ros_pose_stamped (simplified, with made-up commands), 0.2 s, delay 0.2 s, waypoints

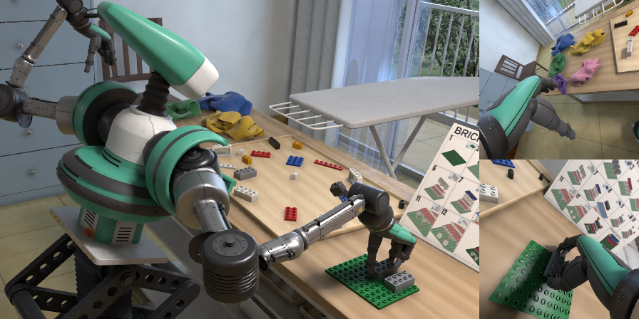R 414 -488 32, -1 0 -100, 100 -4 -1, 58, tips 15 10 124, 24 84 125, 6 84 125, -10 43 56, -22 42 51. L 196 471 289, -2 0 -100, -90 -43 2, 96, tips 15 12 123, 21 -106 124, 4 -106 125, -13 -107 122, -28 -104 102. Base. Camera -512 -1130 719, 57 72 -39, 80 -60 5
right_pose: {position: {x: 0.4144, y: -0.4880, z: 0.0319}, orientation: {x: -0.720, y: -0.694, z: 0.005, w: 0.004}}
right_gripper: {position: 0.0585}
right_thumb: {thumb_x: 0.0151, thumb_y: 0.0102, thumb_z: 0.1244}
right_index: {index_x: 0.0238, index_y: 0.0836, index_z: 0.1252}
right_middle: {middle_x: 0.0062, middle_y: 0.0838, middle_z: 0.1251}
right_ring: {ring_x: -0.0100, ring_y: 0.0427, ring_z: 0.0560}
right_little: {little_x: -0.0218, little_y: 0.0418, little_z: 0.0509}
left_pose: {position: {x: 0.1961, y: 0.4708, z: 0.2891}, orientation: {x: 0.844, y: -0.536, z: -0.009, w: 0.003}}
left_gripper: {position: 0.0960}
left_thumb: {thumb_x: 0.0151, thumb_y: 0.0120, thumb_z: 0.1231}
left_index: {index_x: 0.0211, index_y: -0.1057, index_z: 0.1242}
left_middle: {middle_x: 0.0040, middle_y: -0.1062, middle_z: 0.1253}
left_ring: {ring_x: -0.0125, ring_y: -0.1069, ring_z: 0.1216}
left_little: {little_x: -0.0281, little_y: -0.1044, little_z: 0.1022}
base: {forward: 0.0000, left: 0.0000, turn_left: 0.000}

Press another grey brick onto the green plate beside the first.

right_pose: {position: {x: 0.4144, y: -0.4880, z: 0.0259}, orientation: {x: -0.715, y: -0.699, z: 0.002, w: 0.003}}
right_gripper: {position: 0.0436}
right_thumb: {thumb_x: 0.0170, thumb_y: 0.0462, thumb_z: 0.1164}
right_index: {index_x: 0.0218, index_y: 0.0655, index_z: 0.1232}
right_middle: {middle_x: 0.0062, middle_y: 0.0668, middle_z: 0.1211}
right_ring: {ring_x: -0.0103, ring_y: 0.0421, ring_z: 0.0560}
right_little: {little_x: -0.0214, little_y: 0.0418, little_z: 0.0508}
left_pose: {position: {x: 0.1961, y: 0.4702, z: 0.2893}, orientation: {x: 0.844, y: -0.536, z: -0.009, w: 0.003}}
